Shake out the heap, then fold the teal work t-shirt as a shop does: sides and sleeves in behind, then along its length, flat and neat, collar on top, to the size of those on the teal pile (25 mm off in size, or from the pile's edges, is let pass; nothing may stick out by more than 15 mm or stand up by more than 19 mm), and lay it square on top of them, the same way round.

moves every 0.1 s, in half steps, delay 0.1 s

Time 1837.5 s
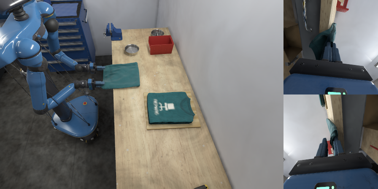C554 R422774468599509511491600499023e316761398 L416775518599509511509400501005e294762557

R499498489
R498498487
R499498485
R499500485
R498500487
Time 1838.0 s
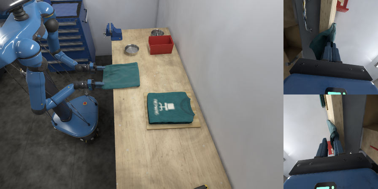C554 R422773465599509511491600499023e314760397 L416775518599509511509400501005e294762557

hold
hold
hold
hold
hold
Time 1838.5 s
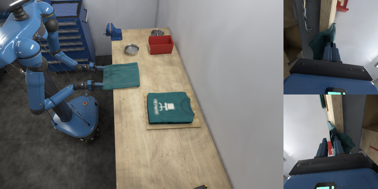C554 R422774463599509511491600499023e312759396 L416775518599509511509400501005e294762557

hold
hold
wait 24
R506498499499500498500
R512498501
R512498503
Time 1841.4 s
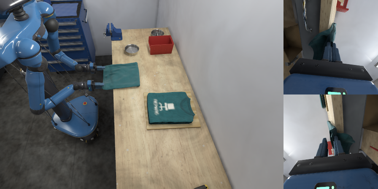C554 R422773463599509511491600499023e312760397 L416775518599509511509400501005e294762557

R510500502500500500489
R505504502
R502506499500498500477
R500506500
R500508500
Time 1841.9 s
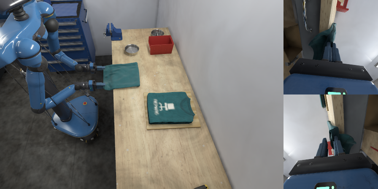C554 R425774463599508512492600499014e312760399 L416775518599509511509400501005e294762557

R500506500
hold
hold
hold
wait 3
R503492501499500503500 L505492502501500502500
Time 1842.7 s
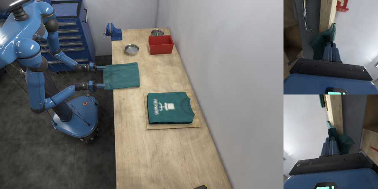C554 R425775464599508512492600499004e312760399 L416775518599509511509400501005e294762557

R506484504498500505500 L512484503500500504500
R512476505499500507500 L520476504499500507500
R514468506500500509500 L525470506500500509500
R516466506499502512500 L528466507500500509500
R520466504499502512500 L528466507500500509500
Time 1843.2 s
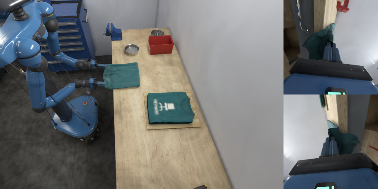C554 R428768465598516511484599498004e313762402 L422769519598515511515401501005e295763552

R522466505498500510500 L528466507498500510500
R521468506498500510500 L526468507499500512500
R523468506499500512500 L528468507499500512500
R526468507499500512500 L528468507499500512500
R526468507499500512500 L528468507499500512500
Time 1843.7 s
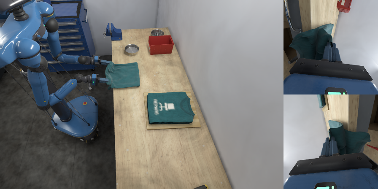C554 R433760466596525511475597497004e317765409 L429761521596524511524403503005e300766546

R526468507499500512500 L527468505499500512500
R529468506499500512500 L527468505499500512500
R529468506499500512500 L528468507499500512500
R529468506499500512500 L528470507499500512500
R532468507498500510500 L529470506499500512500
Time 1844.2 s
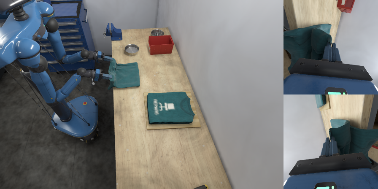C554 R441752468593535511465594496004e328769420 L436752522593535510534406504005e313769539

R532468507498500510500 L529470506499498512500
R529470506499502512500 L529468506498498510500
R529470506501502511500 L529470506500500509500
R531470505500500509500 L530470507500500509500
R531470505499500507500 L530470507499500507500
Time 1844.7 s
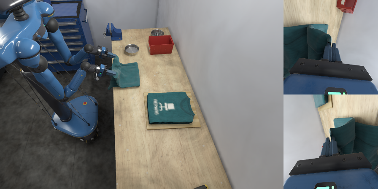C554 R450743470589544510457590495004e344770431 L445744524590543511543410504005e331769533

R532470507498500505500 L531470505499500507500
R532470507499500507500 L531470505499500507500
R529470506499500507500 L529470506499500507500
R525476506500500504500 L525478506
R518484505500500504500 L518484505499500503500
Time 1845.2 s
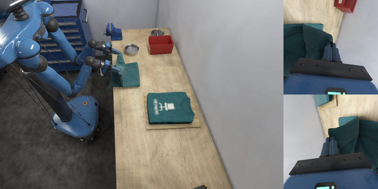C554 R458735471587549509451587494004e360767440 L453736526587549510549413505005e348766530

R507490501 L508490503
R502496499500500500500
hold
hold
hold
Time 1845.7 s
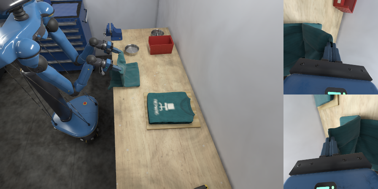C554 R460734472586550509450587494004e364765442 L455734526586549510549413505005e352765530

L500500500501500502500
hold
hold
R504492500 L505494502
R512486503 L512486503
R522480505499500503500 L521478503499500503500
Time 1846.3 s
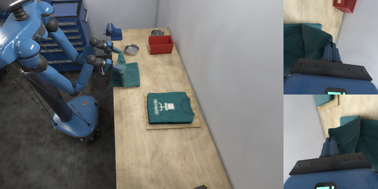C554 R461733472586550509450587494004e365765442 L455734526586550510549413505005e353765530

R527474505500500504500 L527474505498500505500
R529470506500500504500 L529472506
R529470506500500504500 L529472506500500504500
R529470504 L529470504
R529470504499500503500 L529470504499500503500
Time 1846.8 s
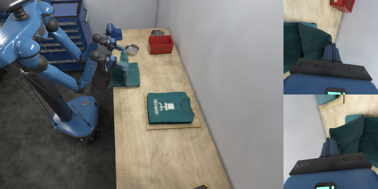C554 R469725473584553509447585494004e378759448 L464726528584553510552415506005e368758529

R529472504 L529472504500500504500
R529472504500500504500 L530472503500500504500
R529472506 L530472503
R529472506 L529472506499500503500
R530470503499500503500 L529470506500500504500
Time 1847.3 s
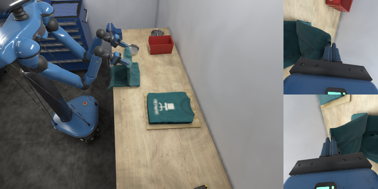C554 R476719474583555509445583494004e387753451 L471719528583555510555417506005e377752528

R530468501 L530468503
R530468503501500502500 L530468503499500503500
R530466503501498502500 L530466503
R530466503499498503500 L530466503
R530468503499500503500 L530470503501500502500
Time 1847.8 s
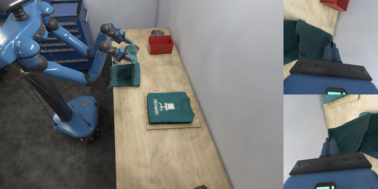C554 R485710475582557509444582494004e398744453 L480711530581557509557418506005e388743529

R531474505 L530474503
R531480505501500502500 L531480505499500503500
R533490504501500502500 L533490504
R533498504 L533498504
R535508503 L535510503
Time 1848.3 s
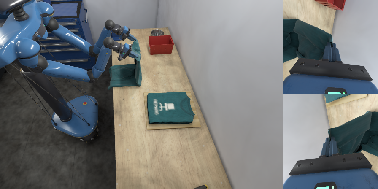C554 R494704476581559509442581493004e405736455 L489705531580559509559419506005e395735529

R535516503 L535516503
R528518502 L529518504
R519514502 L519514502
R507508501 L507508501
R500502500 L500502500
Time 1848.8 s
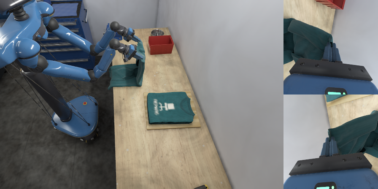C554 R503708477581558509442581493004e407734454 L498709532580559509558419507005e397734530

hold
hold
hold
hold
L500498500
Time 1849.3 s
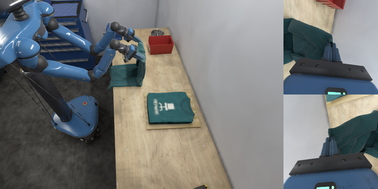C554 R503708477581558509442581493004e407735454 L498709532580559509558419506005e397734530

hold
hold
hold
hold
hold
